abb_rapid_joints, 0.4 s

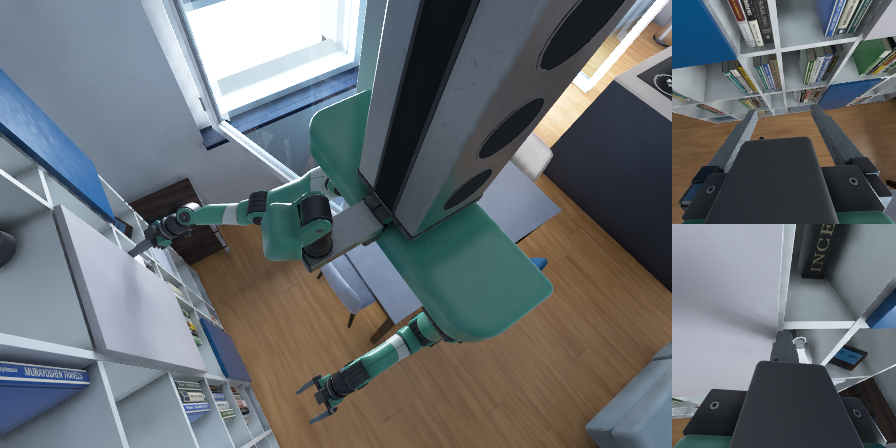R joints 33 43 41 46 -32 -54, 602 -488 1271, 89 -13 -44, -14 -99 1, 0. L joints -2 -14 104 1 -49 -1, 356 183 1111, 66 -3 -75, -5 -100 0, 80. Torso joints 634. Base. Camera 306 186 2310, -27 -36 -89, -84 54 4
T_ROB_R: MoveAbsJ [33.4,43.4,41.4,46.3,-31.9,-53.9], vmax, fine, tool0;
T_ROB_R: g_MoveTo 0.0;
T_ROB_L: MoveAbsJ [-1.9,-13.5,103.7,0.8,-49.1,-1.5], vmax, fine, tool0;
T_ROB_L: g_MoveTo 80.0;
Set_torso [633.8];
Set_base [0.0,0.0,0.0];

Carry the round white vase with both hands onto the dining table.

T_ROB_R: MoveAbsJ [34.0,38.7,49.9,44.9,-35.7,-51.5], vmax, fine, tool0;
T_ROB_L: MoveAbsJ [-1.4,-13.5,103.6,1.2,-49.1,-2.2], vmax, fine, tool0;
Set_base [0.0,0.1,0.0];
